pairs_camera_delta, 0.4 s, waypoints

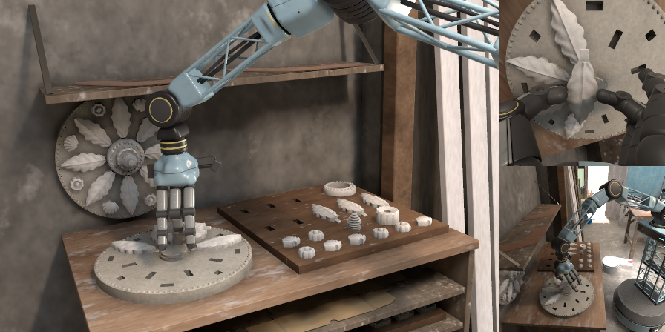R -154 138 1238, 8 97 24, -3 24 -97, 42, tips 0 -33 158, 30 95 176, 0 32 160, -30 103 174. Base. Camera 541, -5 -96 -27

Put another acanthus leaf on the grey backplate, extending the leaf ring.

position x=-94 y=+33 z=-46 rotation rx=-1.7 ry=-20.1 rz=-5.2 grip=-15 thumb thumb_x=+0 thumb_y=+10 thumb_z=-4 index index_x=+0 index_y=+0 index_z=+0 middle middle_x=+0 middle_y=-16 middle_z=-6 ring ring_x=+0 ring_y=+6 ring_z=-4 | base forward=+0 left=+0 turn_left=+0.0
